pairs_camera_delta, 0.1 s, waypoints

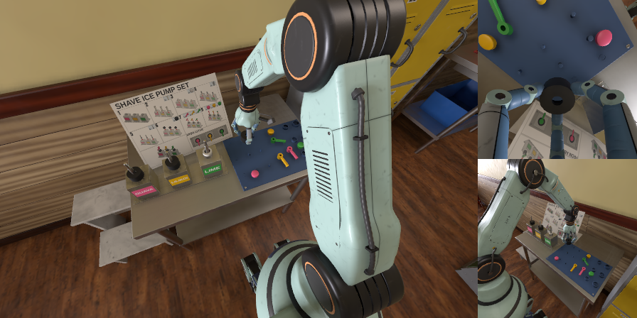R 32 -99 758, 0 54 84, -79 51 -33, 43, tips 0 -30 146, 26 15 146, -25 14 146. Base. Head -21 57. Camera 703, 0 -55 -84

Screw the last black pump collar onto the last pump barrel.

position x=-56 y=-2 z=-57 rotation rx=-0.1 ry=-15.1 rz=-23.1 grip=-14 thumb thumb_x=+0 thumb_y=+13 thumb_z=-5 index index_x=-18 index_y=-10 index_z=-7 middle middle_x=+18 middle_y=-10 middle_z=-8 | base forward=+1 left=+0 turn_left=+0.0 | head pan=+0.1 tilt=-0.2
